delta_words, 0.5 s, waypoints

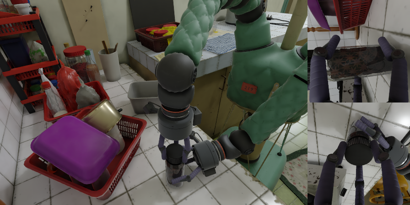R 33 398 307, 0 100 0, 21 0 98, 51. L 16 484 316, -96 18 -22, 4 85 52, 78. Camera 1232, -4 59 81, 100 7 0

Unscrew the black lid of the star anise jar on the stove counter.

R up 4 tipaway 1 ccw 38 close 20 L near 1 tipaway 0 close 19
